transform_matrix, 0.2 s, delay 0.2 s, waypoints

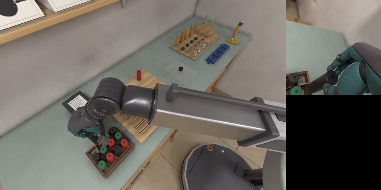R 686 486 1087, 1 -1 -100, 72 69 0, 22, tips 15 28 122, 24 65 123, 6 65 123, -8 28 65, -17 31 56. Base. Camera 438 480 1538, 39 -43 -81, -74 -67 0
matrix: -0.689 0.725 0.006 0.686 0.725 0.689 -0.007 0.486 -0.010 -0.001 -1.000 1.087; gripper: 0.022; thumb: 0.015 0.028 0.122; index: 0.024 0.065 0.123; middle: 0.006 0.065 0.123; ring: -0.008 0.028 0.065; little: -0.017 0.031 0.056
base: 0.000 0.000 0.000

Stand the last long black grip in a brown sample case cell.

matrix: -0.689 0.724 0.005 0.686 0.724 0.689 -0.004 0.485 -0.006 0.001 -1.000 1.081; gripper: 0.008; thumb: 0.016 0.042 0.117; index: 0.023 0.060 0.121; middle: 0.006 0.059 0.121; ring: -0.008 0.028 0.063; little: -0.017 0.031 0.057
